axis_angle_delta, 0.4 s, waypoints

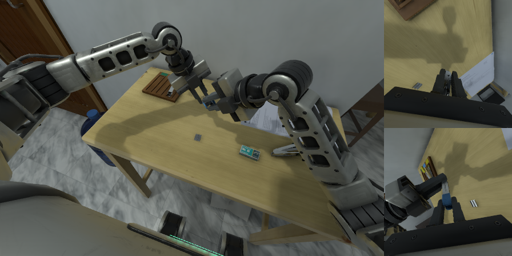R 438 73 112, 32 65 -69, -21 -66 -72, 19. L 500 108 71, 16 -43 -89, 58 -68 44, 16. Base. Head 18 52. Camera 111 23 420, 58 18 -79, 30 -95 0

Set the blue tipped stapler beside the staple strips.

right position: 0.0 0.0 0.0; gripper: 1.2
left gripper: 3.2
base: 0.0 0.0 0.0
